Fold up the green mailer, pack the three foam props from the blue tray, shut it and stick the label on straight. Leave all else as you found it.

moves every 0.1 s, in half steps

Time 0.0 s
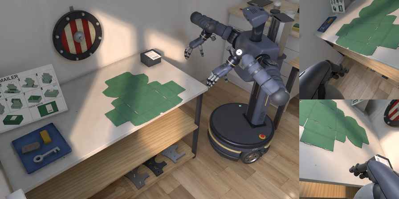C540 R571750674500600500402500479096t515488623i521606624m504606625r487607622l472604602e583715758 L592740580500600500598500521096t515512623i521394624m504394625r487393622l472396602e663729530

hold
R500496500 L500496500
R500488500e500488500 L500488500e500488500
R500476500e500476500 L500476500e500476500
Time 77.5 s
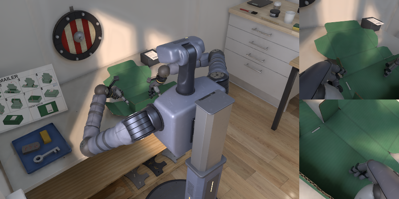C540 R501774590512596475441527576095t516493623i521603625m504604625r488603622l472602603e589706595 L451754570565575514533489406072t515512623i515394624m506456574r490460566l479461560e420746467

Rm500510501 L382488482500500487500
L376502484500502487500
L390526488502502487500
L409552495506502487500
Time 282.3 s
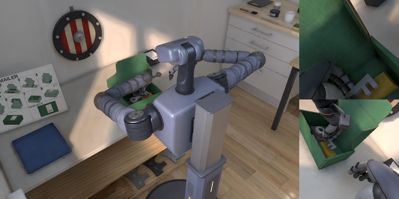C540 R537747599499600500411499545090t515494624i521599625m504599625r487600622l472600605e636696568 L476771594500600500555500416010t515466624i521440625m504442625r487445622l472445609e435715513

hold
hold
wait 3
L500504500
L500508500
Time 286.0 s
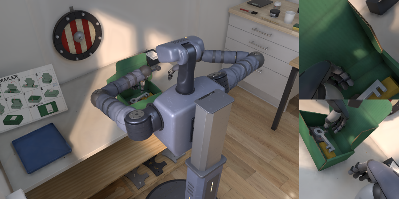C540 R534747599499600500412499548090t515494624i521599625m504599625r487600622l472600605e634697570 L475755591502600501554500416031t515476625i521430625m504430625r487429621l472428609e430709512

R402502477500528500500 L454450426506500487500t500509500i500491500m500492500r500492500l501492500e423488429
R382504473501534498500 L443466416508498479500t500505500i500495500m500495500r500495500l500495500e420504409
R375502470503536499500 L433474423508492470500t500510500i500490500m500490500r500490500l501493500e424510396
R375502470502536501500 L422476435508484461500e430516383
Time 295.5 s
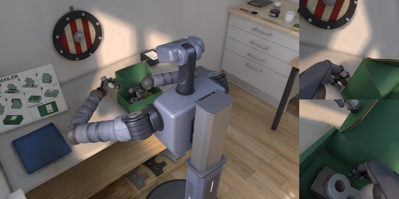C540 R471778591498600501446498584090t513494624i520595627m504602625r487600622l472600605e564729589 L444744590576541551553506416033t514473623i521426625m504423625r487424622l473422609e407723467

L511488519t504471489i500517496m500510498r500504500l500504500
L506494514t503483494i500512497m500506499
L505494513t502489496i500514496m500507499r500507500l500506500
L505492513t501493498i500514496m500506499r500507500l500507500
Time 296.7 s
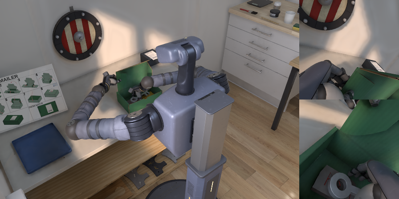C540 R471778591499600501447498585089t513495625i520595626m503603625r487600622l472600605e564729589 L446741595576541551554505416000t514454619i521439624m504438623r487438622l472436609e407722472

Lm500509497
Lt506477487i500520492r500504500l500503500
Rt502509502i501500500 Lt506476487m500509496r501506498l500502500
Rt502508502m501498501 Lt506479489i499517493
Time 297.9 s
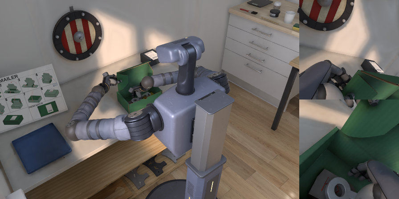C540 R471778591498600501446499584088t514496624i521595626m504602625r487600622l472600605e564729589 L446740593576540551553506416008t513459621i522436625m504436625r487436622l472438609e406721469

Rt501502501m500499501 L460502472t502515502i499490500m500491500r501491499l500490500
Ri500502500 L450502465i499493500m500494500r501495499l500493500
Rt502501501 L432500453t501518503i499488501m500490501r500491500l500489500
Rt502504501i500499500m501499501 L422500446t500511502i500495501m500496501
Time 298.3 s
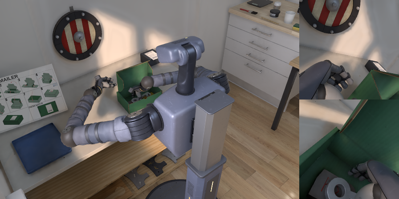C540 R471778591498600501446498584089t513495625i521598626m503601625r487600622l472600605e564729589 L435740584576541551554505416032t515474623i521427625m504427625r488429621l472428609e405722459

Rt502508501i500497500m501498501 L446500465t500507501i500498500
Rt502513502i500495501m501497501 L480502490t500503500
Rt502514502i500495501m501496501 Lt500502500
Rt502512502i500497501
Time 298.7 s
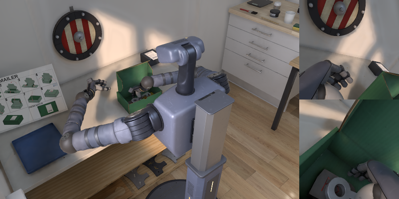C540 R471778591499600501446498584087t513496625i521595627m503602625r487600622l472600605e564729589 L428739579576540551553506416041t515481624i521425625m504425625r487424622l472423609e405724454

hold
hold
R506482505t502510502i500499500e505484507 L502450519493500505500t500505500i500495500m500495500r500495500l500495500
R512436512t502505501i500502500m501497501r500501500e510462516 L506402534486500511500i500496500r500496500
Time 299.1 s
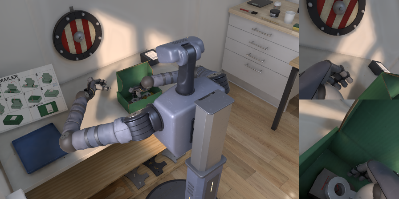C540 R472776591500600500446500584079t514503626i521593627m504600626r487600622l472600605e565728589 L428735580576542550553504416044t514482624i521424625m504424625r487423622l472421609e403720456

R516400512501500503500t501492499i500506499m500501500l500501500e514450520 L507396532486500511500t501507500i500493500m500493500r500493500l501493500
R531398495498500504500t500487497i500508498m500504499r500503500l500502499 L509418522489500508500
R559422475496500507500t500490498 L506440514493500505500
R586454464492500512500 L502460510494500504500t500503500i500498500m500497500r500497500l500498500e498466517
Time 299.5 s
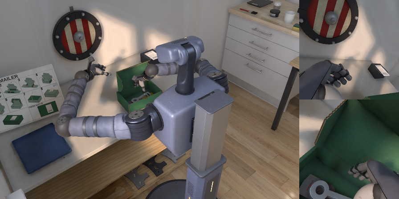C540 R479756590496600500447498584094t515493625i521601625m504602625r487602622l472601604e572719593 L429717586573551546553501415057t515489624i521417625m504417625r487417622l473414609e401707464

R604476478488500516500 L503480508i500498500
R610486503484500523500i500501500 L503490504499500502500
R612490539479502530500
R606488570476502531500t500505500i500494500m500495500r500497500l500497502 L502500501
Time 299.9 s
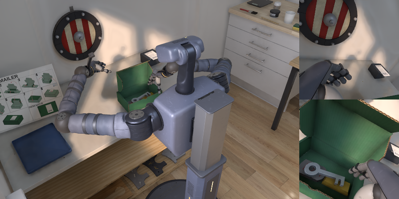C540 R502752591479597488447499585096t515491624i521603625m504603625r487603622l472602604e605715588 L429714587572553545553500415061t515491624i521415625m504415625r487414622l473413609e401704465

R567492582486508515500m500494500r500491500l500496502 L516498512497498505500
R518504578497514496500t500505500i500495500m500494500r500496500e506484501 L534496526492498512500
R475526552501510489500t500505500i500496500m500495500r500496500l500498501e455514523 L553492542488500521500
R456542525502506492500t500505501m500498501r500497500l500497502e444528524 L568490553483500525500
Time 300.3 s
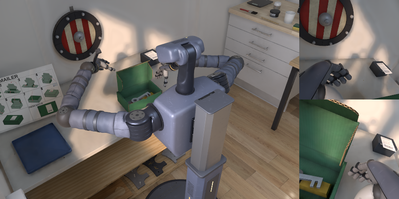C540 R508753606475595484453502588083t515498624i521595625m504596625r487597622l472598606e613711585 L436713592567562542553500416061t515491624i521415625m504415625r487414622l473413609e403699473

R468544507t500514501i500492501m500496500e458528513 L578486558482500527500
R487538500t500503500i500498500m500498500 L577486551483500525500
R496534498t500508500i500496500m500497500 L548490530489500517500
R499536497t499495499i500504499m500501500 L515498510
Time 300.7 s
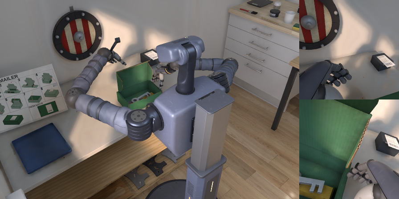C540 R504759608475596485454502589072t517504625i521590626m504592625r487594622l472593608e608715586 L451710602555576534553500415061t515491624i521415625m504415625r487414622l473413609e410689489

R496538494
Rt496495500i500505500 L492504503
Rt496495500i500506500
Rt496495500i500507500 L497502505500500500500
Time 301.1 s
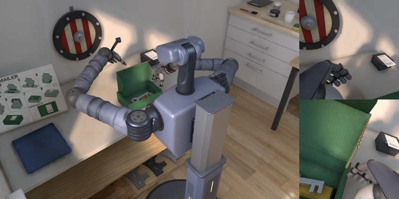C540 R504759608475596485454502589076t517502625i521593625m504593625r487594622l472593608e608715586 L451711601554577534553500415061t515491624i521415625m504415625r487414622l473413609e410689490

R500536491502500496500t496495499 L501508498499500502500
Rt495495499i500504500 L522534468490500515500
Rt495494499 L545562440478498527500
Rt495495499i501501500 L551576432463492522500e508478511
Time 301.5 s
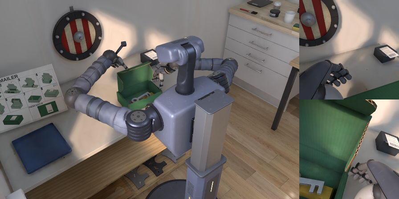C540 R503760608475596484454503589078t517502624i520596626m504593625r487594622l472593608e608715586 L455718594545584528554499416061t516491624i521415625m504415625r487414622l473413609e409688488

Rt495494499 L547582441451484514500e521472530
Rt494493499i501499499 L543570458464486529500
L539554475484494550500
Ri501498500 L536548486496498558500r500502500
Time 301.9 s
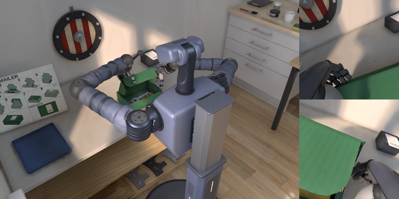C540 R503760608476596484455504589079t517501624i521596625m504593625r487594622l472593608e607716586 L464733583522597510563494423062t515493624i521415625m504415625r487413621l473413609e416682497

Rt493494499 L530548497497500556500t500499500
Rt493493499i501497501 L521546508499500542500
Ri501496501 L510542516500500527500t501498500
Rt492493499i501496501 L497540519t502498500e525512526
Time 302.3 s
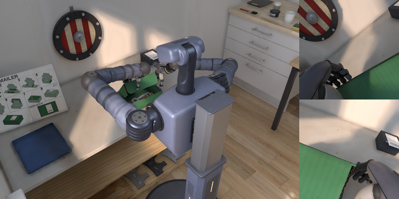C540 R503760608475596484455503589079t517501624i521596625m504593625r487594622l472593608e607716587 L468742583489599510562514423063t513493624i521415625m504415625r487415621l473413609e427680509

Rt492493499i501496501 L493538519497500501500t503497500e510512512
Ri501495501 L494534513503500499500
Rt492493499 L498534504510500503500t503496501
Rt491493498 L505538494518500509500t503495501
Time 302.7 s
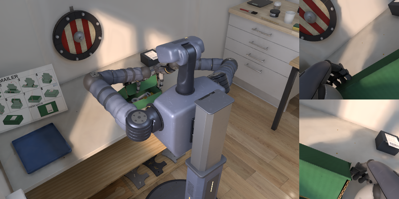C540 R503760608475596484455503589078t516501625i521595625m504593625r487594622l472593608e607716586 L467749584487598512562517424064t514494624i521415625m504414625r487415621l473413609e428683510

Ri501495500 L511538487522500513500
Rt496500500i500497500m500499500 L513532482514500507500t502496500i500501500r500502500l500502500
Rt498507501i500495501m500498500 L514526480500502496500t501494500i500505500m500503500r500501500l500506500
Rt499507501 L515520478486502484500t500492500m500506500
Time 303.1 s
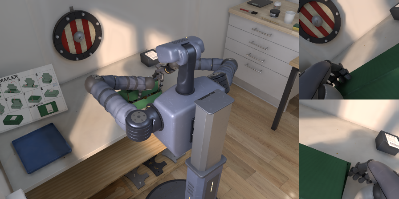C540 R503760608476596484455504589077t516502625i521594625m504593625r487594622l472593608e607716586 L469754581482596522561528426067t515494624i521414625m504411626r487414621l473416610e428688511

Rt499505500i500496500 L515516478474500476500e489502490
Rt498502500i500497500 L513516482468500475500t500493500m500508499r500501500e489498490
Rt498501500m500501500 L508516488468500475500t501493499m500506499l500499500e489502490
Rt498500500 L504518493468500478500t500504500i500496500m500501500r500499500l500496500
